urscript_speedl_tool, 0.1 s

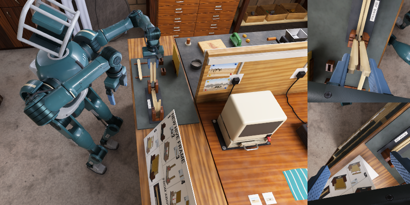R -157 711 601, 0 100 0, 35 0 94, 110. L -3 799 876, 0 100 0, -99 0 -13, 32. Base. Camera 1045, 0 79 61, 100 0 0

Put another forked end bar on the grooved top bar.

speedl(in_tool([0.000, 0.000, 0.000, 0.00, 0.00, 0.00]), a=5) # right
rq_move(0) # right
speedl(in_tool([0.001, 0.000, 0.085, 0.00, 0.00, 0.00]), a=5) # left
rq_move(255) # left
set_base([0.000, 0.000, 0.00])
